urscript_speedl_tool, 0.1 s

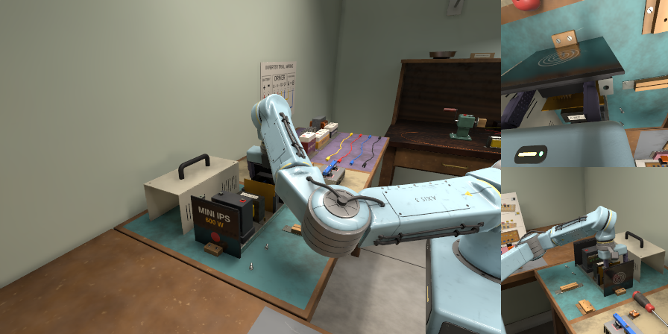R 67 317 711, 9 99 15, 86 0 -52, 72. Camera 1209, 0 37 93, 100 1 0

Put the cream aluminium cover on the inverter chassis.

speedl(in_tool([0.005, 0.004, -0.029, 0.00, 0.00, 0.00]), a=5)
rq_move(1)
